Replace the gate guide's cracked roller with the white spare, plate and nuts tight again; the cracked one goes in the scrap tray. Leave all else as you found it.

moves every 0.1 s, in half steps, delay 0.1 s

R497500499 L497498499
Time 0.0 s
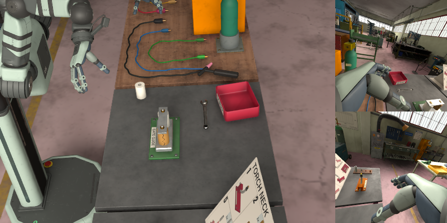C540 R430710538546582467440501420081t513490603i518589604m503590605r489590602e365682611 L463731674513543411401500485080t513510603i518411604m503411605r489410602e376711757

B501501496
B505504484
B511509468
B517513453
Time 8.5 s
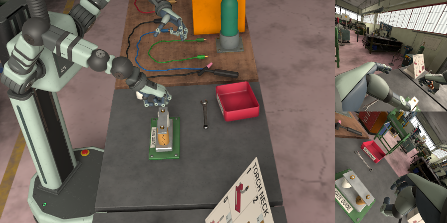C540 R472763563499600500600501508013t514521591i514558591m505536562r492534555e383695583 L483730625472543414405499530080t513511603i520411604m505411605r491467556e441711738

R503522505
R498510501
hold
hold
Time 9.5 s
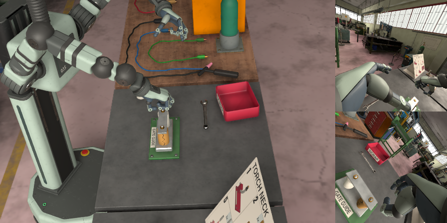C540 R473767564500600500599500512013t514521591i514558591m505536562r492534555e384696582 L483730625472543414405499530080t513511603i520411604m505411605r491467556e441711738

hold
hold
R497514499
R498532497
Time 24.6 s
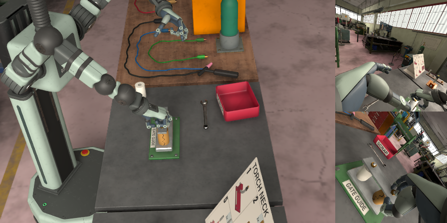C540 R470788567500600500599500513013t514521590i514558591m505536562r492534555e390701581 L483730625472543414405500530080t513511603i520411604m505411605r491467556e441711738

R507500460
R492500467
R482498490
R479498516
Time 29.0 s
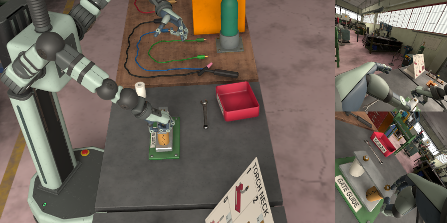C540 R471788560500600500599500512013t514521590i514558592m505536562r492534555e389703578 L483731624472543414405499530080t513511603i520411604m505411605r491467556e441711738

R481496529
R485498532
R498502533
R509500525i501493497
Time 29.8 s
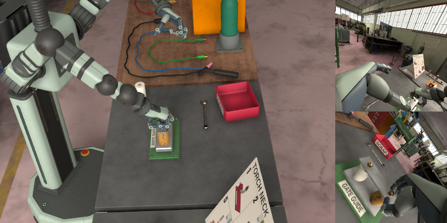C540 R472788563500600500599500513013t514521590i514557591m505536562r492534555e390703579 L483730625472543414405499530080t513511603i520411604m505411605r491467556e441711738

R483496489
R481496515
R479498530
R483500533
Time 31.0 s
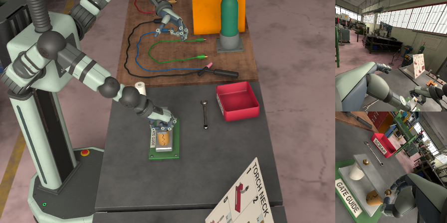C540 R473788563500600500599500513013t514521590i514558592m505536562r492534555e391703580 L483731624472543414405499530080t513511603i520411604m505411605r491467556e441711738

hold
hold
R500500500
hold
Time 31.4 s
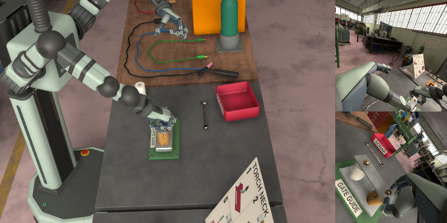C540 R473788564500600500599500513013t514521590i514558592m505536562r492534555e391703580 L483730625472543414405499530080t513511603i520411604m505411605r491467556e441711738

hold
R498498501
hold
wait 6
R487498487
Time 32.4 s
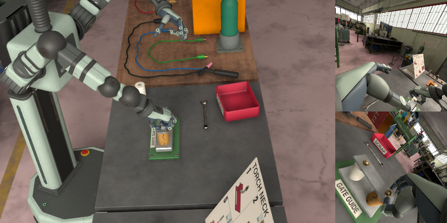C540 R473788564500600500599500513013t514521590i514558592m505536562r492534555e391704580 L483730625472543414405499530080t513511603i520411604m505411605r491467556e441711738

R476496478
R475496490
R480496513
R483498528
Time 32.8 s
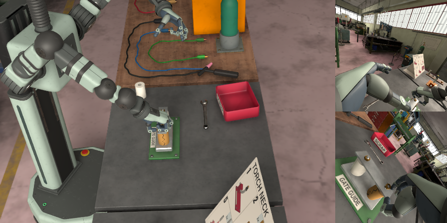C540 R469788561500600500599500513013t514521590i514558592m505536562r492534555e389701579 L483730625472543414405499530080t513511603i520411604m505411605r491467556e441711738

R484500534i500499499
R494500535i501495498
R508498523i501492497
R518498495
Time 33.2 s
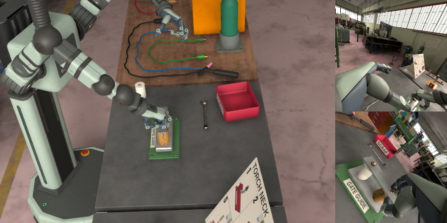C540 R469788567500600500599500512014t514521590i514559592m505536562r492534555e389700582 L483731625472543414405499530080t513511603i520411604m505411605r491467556e441711738

R518502469i500499500
R505502461
R491498468i500501501
R483496492
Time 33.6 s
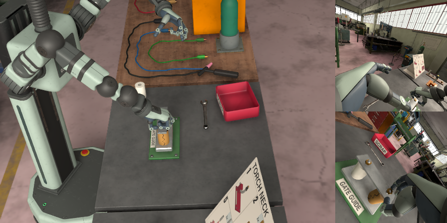C540 R471788562500600500599500512013t514521590i514557591m505536562r492534555e390703579 L483731624472543414405499530080t513511603i520411604m505411605r491467556e441711738

R481496515
R481498529
R484500534
R495502537i501495498
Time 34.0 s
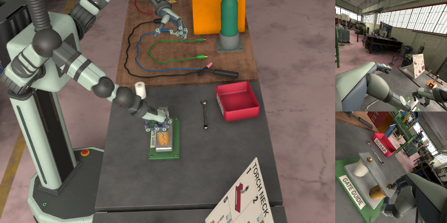C540 R468787563501600500599499512016t514521590i513564593m505536562r492534555e388700581 L483731624472543414405499530080t513511603i520411604m505411605r491467556e441711738

R509500525i501492498
R518498495
R518500469i500499500
R505500461
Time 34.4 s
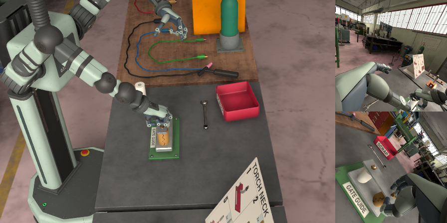C540 R471788566500600500599500513013t514521590i514557591m505536562r492534555e390702581 L483730625473543414405500530080t513511603i520411604m505411605r491467556e441711738

R491500468i500501500
R483498492
R481496515
R481498529
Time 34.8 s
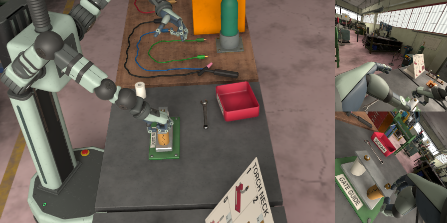C540 R469788562500600500599500513013t514521590i514558591m505536562r492534555e389701579 L483730624472543414405499530080t513511603i520411604m505411605r491467556e441711738

R483500533
R495500532i501495499
R510498519i501493498
R521498496i500496499
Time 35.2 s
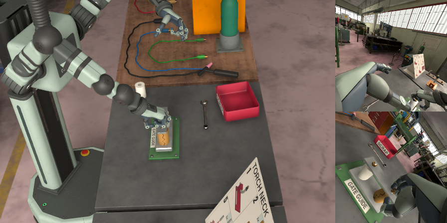C540 R469788567500600500599500512014t514521590i514559592m505536562r492534555e389700582 L483730625472543414405499530080t513511603i520411604m505411605r491467556e441711738

R524502475i500499500
R515502476
hold
Ri500501500
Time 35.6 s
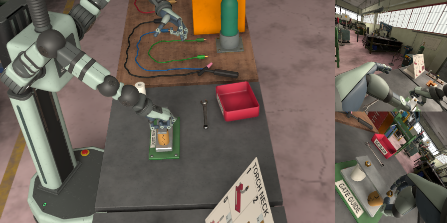C540 R473788564500600500599500513013t514521590i514557591m505536562r492534555e391703580 L483731624472543414405499530080t513511603i520411604m505411605r491467556e441711738

hold
hold
hold
hold
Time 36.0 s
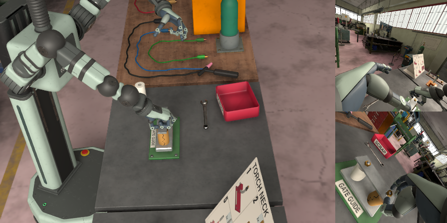C540 R472788564500600500599500513013t514521590i514558591m505536562r492534555e391703580 L483730625472543414405500530080t513511603i520411604m505411605r491467556e441711738

hold
hold
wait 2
R500496500500492500500t501503500i500497500
R501496502500482500500t501505500i501495500
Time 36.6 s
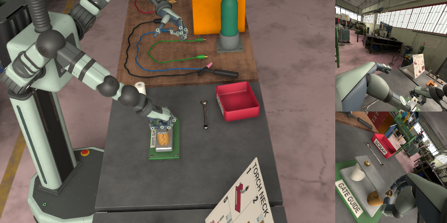C540 R473788564500600500599500515013t514522590i514558591m505536562r492534555e391703580 L483730625472543414405499530080t513511603i520411604m505411605r491467556e441711738

R498498501500478500500i500495500
R497500499500478500500t500503500i500495500
R497498499500478500500t499497500i500495500
R498498501500478500500i501495500
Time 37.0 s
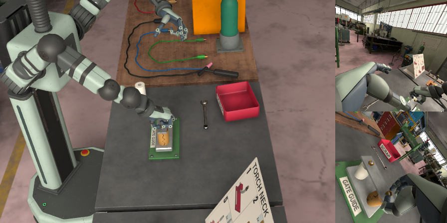C540 R473787564500600500595500531006t515525591i515552592m505536562r492534555e392706577 L483730625472543414405499530080t513511603i520411604m505411605r491467556e441711738

R498500501500478500500i501495500
R498498501502478499500t500498500i500495500
R497498499501478497500i500495500
R497498499499480498500i500495500
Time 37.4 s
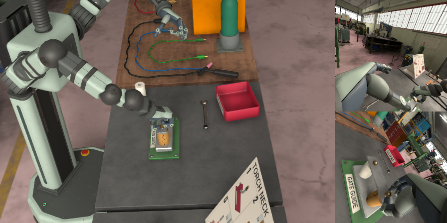C540 R473788564500600500589500546007t514522590i515547592m505536562r492534555e392709574 L483731625472543414405499530080t513511603i520411604m505411605r491467556e441711738

R497498499500488500500t500502499i500498498
Rt501505499i501496497m500500499r500500498
Rt501508497i502494495m501500497
Rt501507498i502493496r500500497
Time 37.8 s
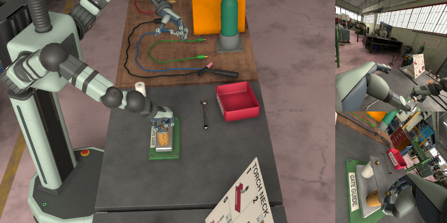C540 R473788564500600500586500551004t514525590i516547592m505536561r492534554e393710573 L483731625472543414405499530080t513511603i520411604m505411605r491467556e441711738

Rt501507498i502491496m500500497
Ri501491495m500500497r500500498
Ri499491495r500500498
Rt502507497m500500497r500500498
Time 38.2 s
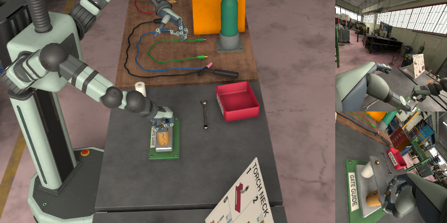C540 R473788564500600500586500551002t514526590i520546592m505536557r492534552e393710573 L483731625472543414405499530080t513511603i520411604m505411605r491467556e441711738

R497498502500492500500i497491495r500500498
R498494501500476500500t502505497i500492496m500500498r500500498
R498494501500474500500m500500498r500500498
R497498499500486500500m500501498r500501498
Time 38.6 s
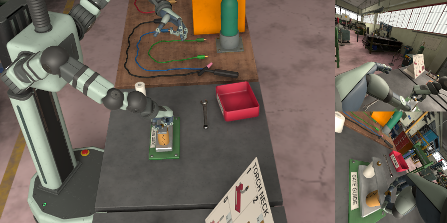C540 R473787565499600500579501561003t515526590i517546592m505536554r492534549e394714570 L483730625472543414405499530080t513511603i520411604m505411605r491467556e441711738

hold
hold
hold
Rr500501499
R497496499
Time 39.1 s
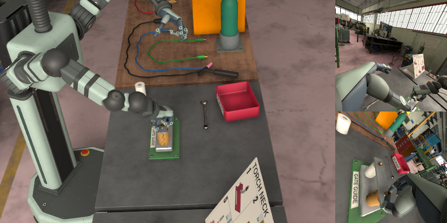C540 R473787565499600500578501562003t515526590i516546592m505537553r492535548e394714570 L483730625472543414405499530080t513511603i520411604m505411605r491467556e441711738

R498492501
R497482502
R496472501499504498500
R477468501499512498500
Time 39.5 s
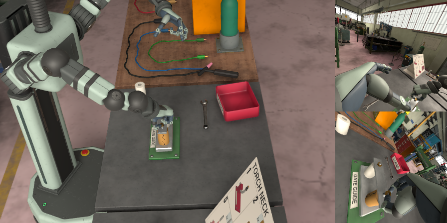C540 R473785565499600500579500562003t515526590i516546592m505537553r492536547e393712571 L483731625472543414405499530080t513511603i520411604m505411605r491467556e441711738

R442476503500524500500
R412490505500532500500
R399508507500534500500
R414538504500534500500t500507497i501491495r500501500
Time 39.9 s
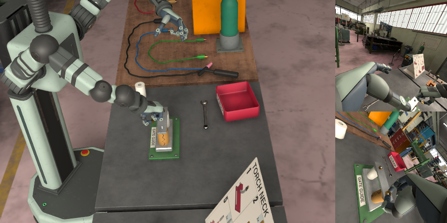C540 R460781565500600500589500546003t515526590i516546592m505537553r492536547e381697577 L483730625472543414405499530080t513511603i520411604m505411605r491467556e441711738

R445572500501536502500
R471594500501536502500
R488604501501534502500
R497592502500528500500
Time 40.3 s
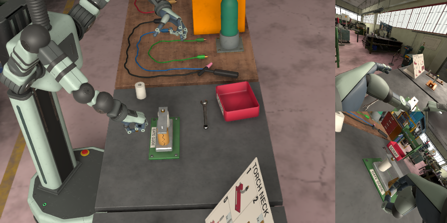C540 R450797565500600500598500521003t515526590i515546592m505537553r492536547e384699578 L483731625472543414405499530080t513511603i520411604m505411605r491467556e441711738

R498568501500520500500
R497542502500514500500
R496524501500508500500
R498510501
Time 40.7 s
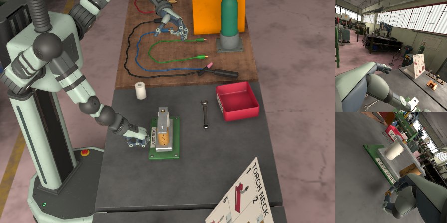C540 R450810565500600501600500507003t515526590i516546592m505537553r492536547e390704577 L483730625472543414405499530080t513511603i520411604m505411605r491467556e441711738

hold
hold
hold
hold
R497502499
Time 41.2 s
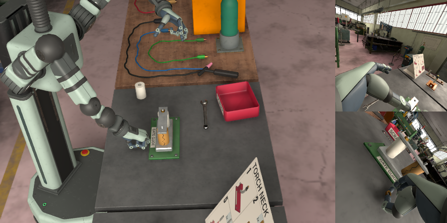C540 R450811565500600500600500507003t515526590i516546592m505537553r492536547e390704576 L483730625472543414405499530080t513511603i520411604m505411605r491467556e441711738

R497504499
R500506500
R500506500
R497498499
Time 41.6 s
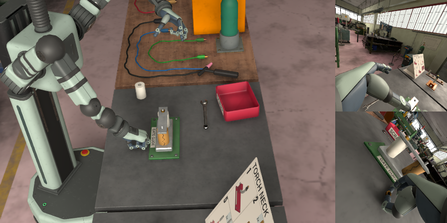C540 R450812565500600500600500507003t515526590i516546591m505537553r492536547e391705576 L483730625472543414405500530080t513511603i520411604m505411605r491467556e441711738

hold
hold
hold
hold
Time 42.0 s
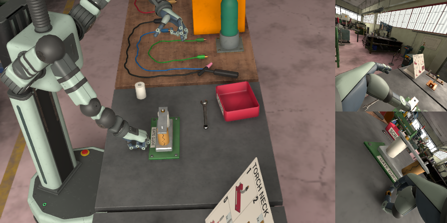C540 R450812565500600501600500507003t515526590i516546592m505537553r492536547e390705576 L483731625472543414405499530080t513511603i520411604m505411605r491467556e441711738

hold
Rt500505497i501493496
Rt500502499i500498499
Rt500499500i500501500
R498500501
Rt500499500
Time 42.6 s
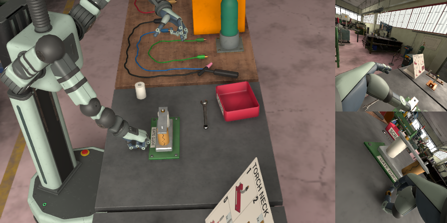C540 R450811565500600500600500507005t514525591i515547592m505537553r492536547e390705576 L483730625472543414405499530080t513511603i520411604m505411605r491467556e441711738

Rt500499500i500501500
Rt500497500i500503500
Rt500493500i499510499m500499503r500499502
Rt499491500i498513499m500500505r500499504
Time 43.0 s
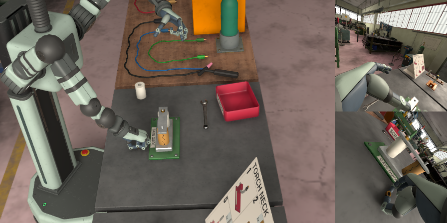C540 R450812565500600501600500507008t514523591i515549592m505537553r492536547e390705576 L483730625472543414405499530080t513511603i520411604m505411605r491467556e441711738

Rt499496500i498513499m500500505r500499504
Ri499505500m500500505r500499505
R500494500m500500505r500499504
R502486499r500499504
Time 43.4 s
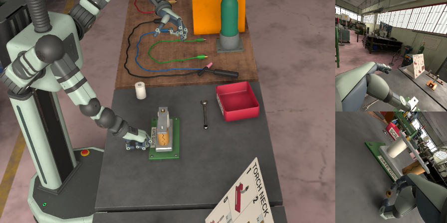C540 R449812565500600501600500507017t514517591i514558590m505537559r492535552e390705576 L483730625472543414405500530080t513511603i520411604m505411605r491467556e441711738

R502472499t500501500i499502502
R498456501498496501500t501502500i500499501
R497430502498492501500t500503500
R497406502500490500500
